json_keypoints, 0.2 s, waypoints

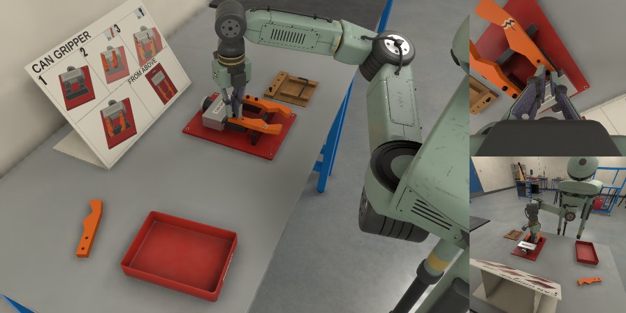R 691 -110 83, 0 0 -100, 43 90 0, 8. Base. Camera 185 507 712, 44 -55 -71, -79 -62 -2
{"arm": {"points": [690.5, -110.3, 203.2, 684.9, -123.0, 83.2, 696.9, -97.9, 83.2]}, "base": [0.0, 0.0, 0.000]}

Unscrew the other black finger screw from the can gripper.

{"arm": {"points": [690.9, -107.3, 201.2, 692.3, -120.2, 81.2, 690.3, -94.4, 81.2]}}
